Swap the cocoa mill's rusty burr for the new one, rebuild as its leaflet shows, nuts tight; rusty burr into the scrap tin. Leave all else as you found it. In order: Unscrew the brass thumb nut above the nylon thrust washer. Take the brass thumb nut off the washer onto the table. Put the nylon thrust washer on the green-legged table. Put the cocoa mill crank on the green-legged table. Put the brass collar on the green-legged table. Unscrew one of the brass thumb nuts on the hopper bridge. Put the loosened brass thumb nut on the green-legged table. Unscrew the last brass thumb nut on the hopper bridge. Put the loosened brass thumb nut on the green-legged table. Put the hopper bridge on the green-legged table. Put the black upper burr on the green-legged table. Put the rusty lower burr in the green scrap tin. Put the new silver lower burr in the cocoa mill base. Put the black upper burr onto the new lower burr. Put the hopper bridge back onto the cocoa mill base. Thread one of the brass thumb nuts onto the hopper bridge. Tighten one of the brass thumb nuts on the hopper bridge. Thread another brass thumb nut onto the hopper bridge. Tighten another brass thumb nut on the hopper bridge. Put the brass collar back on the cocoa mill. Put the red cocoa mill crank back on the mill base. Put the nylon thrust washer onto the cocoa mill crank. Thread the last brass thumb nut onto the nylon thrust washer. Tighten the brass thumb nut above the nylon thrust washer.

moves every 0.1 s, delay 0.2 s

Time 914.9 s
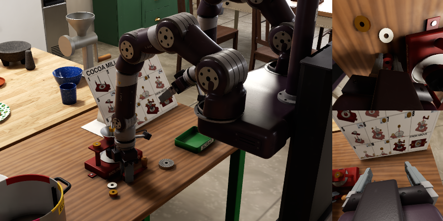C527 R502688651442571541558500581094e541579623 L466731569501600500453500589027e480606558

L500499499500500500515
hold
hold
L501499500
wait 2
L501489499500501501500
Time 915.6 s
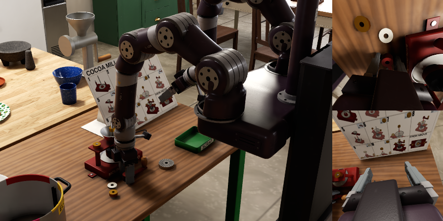C527 R502688651442571541558500581094e541579623 L466731569501600500454500589042e480606558

L500476499499504501496
L501462500499514500500
L502452503500524500500
L503448508500530500500
L503449515499533500500
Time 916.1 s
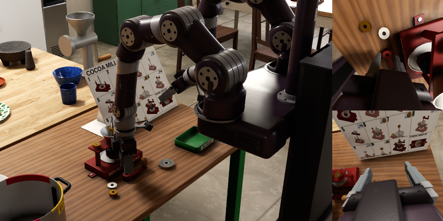C527 R502688651442571541558500581094e541579623 L466718570500600500467500595038e481596558

L500454524499534499500
L494462531499535499500
L481474536499535499500
L471485537500534499500
L471496530500528500500
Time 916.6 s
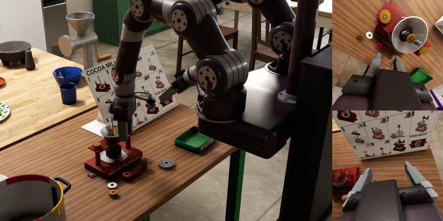C527 R502688651442571541558500581094e541579623 L464694582499600500530500595038e488576558

L477503521500520500500
L488510511501510500500
L497514503501503501500
L501509499
L501503499
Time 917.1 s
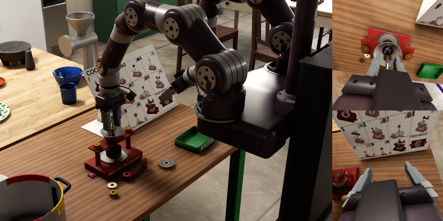C527 R502688651442571541558500581094e541579623 L452696594500600500564500577038e484584563

hold
hold
L501499499500500500474
hold
hold
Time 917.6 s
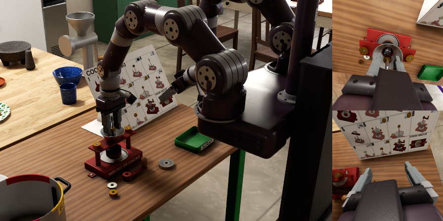C527 R502688651442571541558500581094e541579623 L452697594500600500564500577038e484586563

hold
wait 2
L500493499
L500485499
L501475499
L501467499
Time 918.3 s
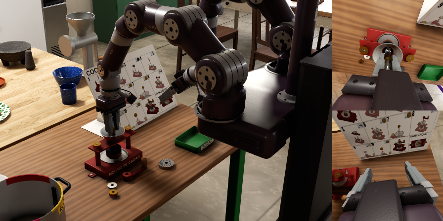C527 R502688651442571541558500581094e541579623 L452696594500600500564500577021e484585563

L501468499
L501474499
L501485499
hold
hold
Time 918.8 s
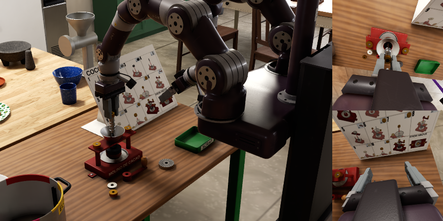C527 R502688651442571541558500581094e541579623 L452682594499600500564500577021e487574560

hold
hold
L510499492
L519501484
L529510477
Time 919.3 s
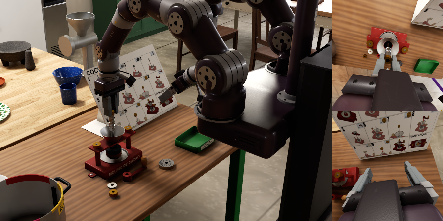C527 R502688651442571541558500581094e541579623 L452681594500600500564500577021e487574560

L535521474
L534532477
L530539481
L529541482
L530541482
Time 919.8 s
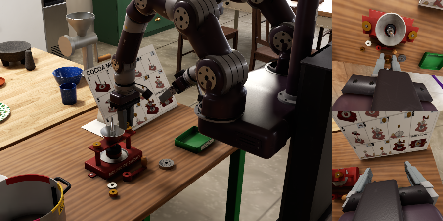C527 R502688651442571541558500581094e541579623 L467690583500600500564500577021e491572559

L528543483
L523545485
L514545491501500500490
L506543496
L502533499
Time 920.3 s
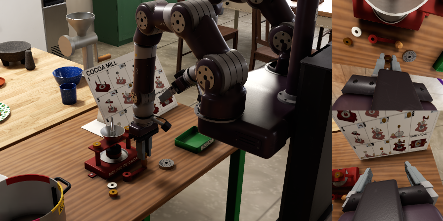C527 R502688651442571541558500581094e541579623 L482715575500600499564501577021e492589564

L500522500
L500512500
L501505499
hold
hold
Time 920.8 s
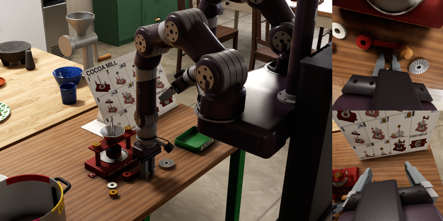C527 R502688651442571541558500581094e541579623 L483731574500600500564500577020e491605566

hold
L500500500500500500514
hold
hold
hold
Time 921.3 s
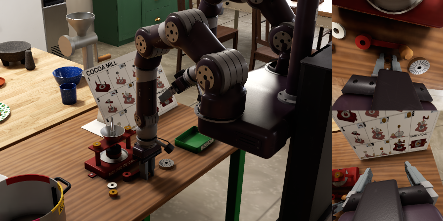C527 R502688651442571541558500581094e541579623 L483732574500600500564500577034e491605566

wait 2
L501491498500503500500
L500480498500510500500
Re501500500 L493473498500526501497e494474499
L486470496500542500500
L480471494499548500500
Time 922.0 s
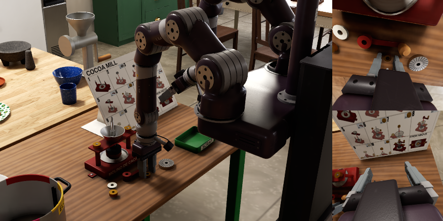C527 R502688651442571541558500581094e541579623 L483727574500600500569500572035e491601566

L476473493499549500500
L474473493500549500500
L472473493500550500500
L471475494499551499500e487481483
L470477497499551499500
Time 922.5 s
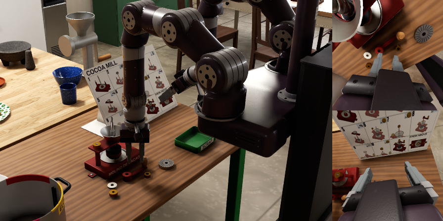C527 R502688651442571541558500581094e541579622 L472712571499600501600501493032e481585564

L470479502500552500500
L471483505500551500500
L471487510500551500500
L470490514500551500500
L473494516500547501500
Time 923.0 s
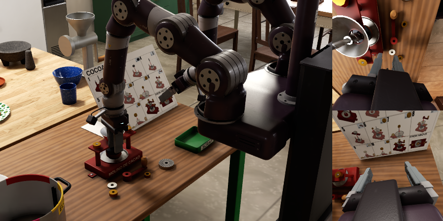C527 R502688651442571541558500581094e542579622 L456700570500600500549500413032e476577556

L477496516500541501500
L483498514500531500500
L488499510501522500500
L494499506501512501500
hold
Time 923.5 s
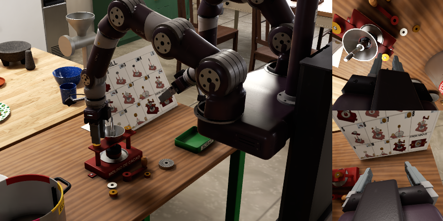C527 R502688651442571541558500581094e542579622 L442698578501600499470500405032e474582556

hold
hold
L501499499
hold
hold
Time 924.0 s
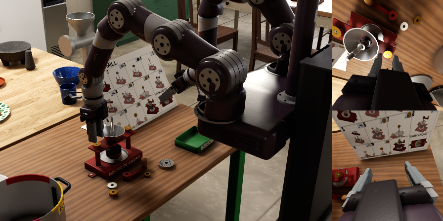C527 R502688651442571541558500581094e542579622 L440698580500600500460500408032e474583556

L501503499
L502508499
L502510499
L501510499
L500509499
L501508500
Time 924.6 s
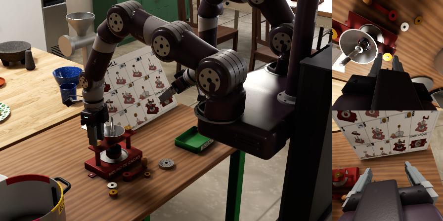C527 R502688651442571541558500581094e542579622 L440701580500600500460500408032e473586557

hold
L501500500
hold
hold
L501499499500477500484
L500499499500454500500
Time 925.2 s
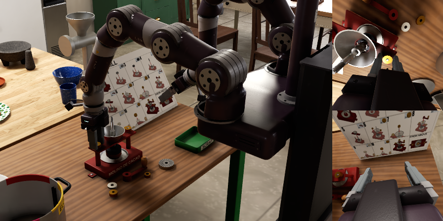C527 R502688651442571541558500581094e542579622 L440704580500600500460500408032e472589557

L500499499500446500500
L500499499500445500500
L500499499500446500500
L500499499500446500500
L500499499500446500500
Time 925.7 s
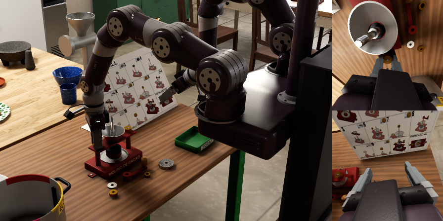C527 R502688651442571541558500581094e542579622 L440704580500600500545500410025e472589557

L500499499500446500500
L500499499500446500500
L501499499500446500500
L501499499500445500500
L501499499500446500500
